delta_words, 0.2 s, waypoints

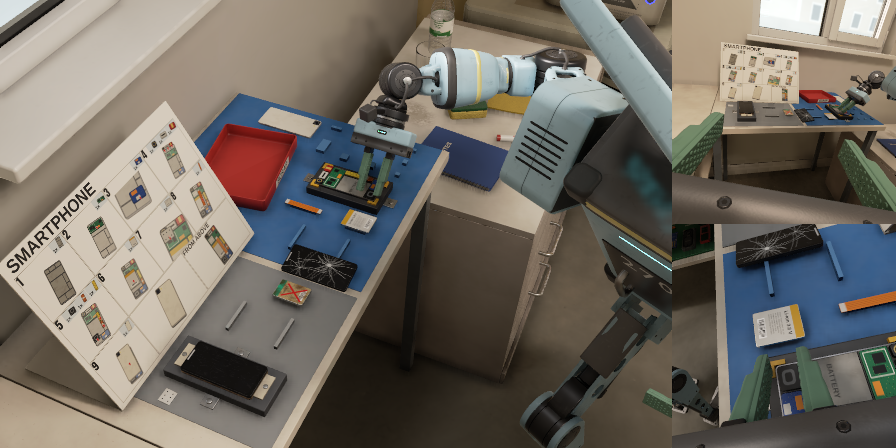R 59 1033 1130, -28 75 -60, -91 0 42, 25. L 341 829 486, -77 7 64, 64 9 76, 110. Base. Camera 1081, 0 71 71, 100 1 0

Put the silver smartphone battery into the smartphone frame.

R left 10 up 11 near 26 cw 1 open 40 B500500500
